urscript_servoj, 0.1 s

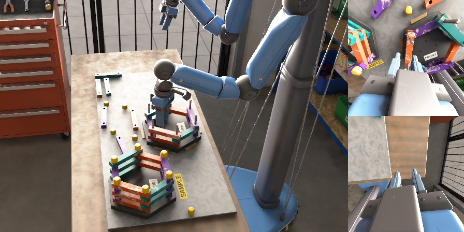R joints 35 3 127 0 -114 -45, 396 -438 1114, 24 -16 -96, 15 -97 20, 32. L joints -5 14 99 0 -112 -31, 508 178 1029, 1 0 -100, -59 -81 0, 32. Torso joints 845. Base. Camera 743 1385 2020, -18 -76 -62, -98 19 4
servoj([0.6147, 0.0602, 2.2205, 0.0057, -1.9913, -0.7876]) # right
rq_move(168) # right
servoj([-0.0859, 0.2388, 1.7226, 0.0041, -1.9567, -0.5445]) # left
rq_move(168) # left
set_torso([0.845])
set_base([0.000, 0.000, 0.0000])

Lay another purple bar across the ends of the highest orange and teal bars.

servoj([-0.0802, 0.3317, 1.6238, 0.0000, -1.9562, -0.7078]) # left
set_base([0.000, 0.000, 0.0002])
